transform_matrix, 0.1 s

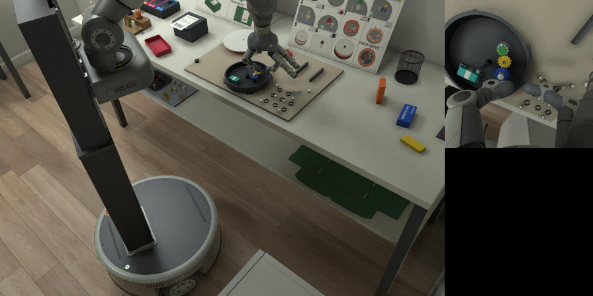R 594 -15 917, 0 0 -100, 76 -65 0, 16, tips 0 -21 158, 30 124 157, 0 19 160, -30 125 157. Base. Camera -29 -1152 1847, 24 65 -72, 90 -43 -9
matrix: 0.646 0.764 0.003 0.594 0.764 -0.646 -0.002 -0.015 0.000 0.003 -1.000 0.917; gripper: 0.016; thumb: 0.000 -0.021 0.158; index: 0.030 0.124 0.157; middle: 0.000 0.019 0.160; ring: -0.030 0.125 0.157
base: 0.000 0.000 0.000

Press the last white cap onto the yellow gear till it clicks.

matrix: 0.708 0.706 0.011 0.624 0.707 -0.708 -0.009 -0.050 0.002 0.014 -1.000 0.917; gripper: 0.017; ring: -0.030 0.124 0.158
